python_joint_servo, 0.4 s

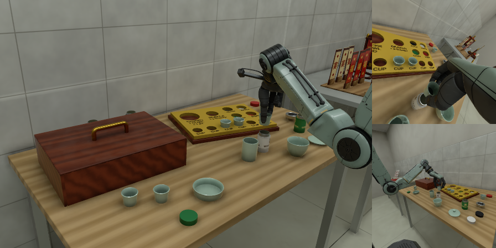R joints 12 7 115 -30 -97 44, 539 -188 133, 0 -1 -100, 41 -91 1, 36, tips 20 26 149, 31 81 150, 8 82 149, -13 50 68. Torso joints 697. Base. Camera -39 771 555, 66 -64 -40, -69 -72 3
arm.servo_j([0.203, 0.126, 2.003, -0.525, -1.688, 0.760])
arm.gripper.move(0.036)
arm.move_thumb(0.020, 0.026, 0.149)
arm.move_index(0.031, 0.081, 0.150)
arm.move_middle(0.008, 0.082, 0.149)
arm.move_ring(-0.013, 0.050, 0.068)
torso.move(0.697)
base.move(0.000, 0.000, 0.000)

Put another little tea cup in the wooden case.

arm.servo_j([0.321, 0.296, 1.734, -0.431, -1.505, 0.644])
arm.gripper.move(0.021)
arm.move_thumb(0.020, 0.039, 0.146)
arm.move_index(0.030, 0.074, 0.148)
arm.move_middle(0.008, 0.077, 0.148)
arm.move_ring(-0.014, 0.052, 0.068)
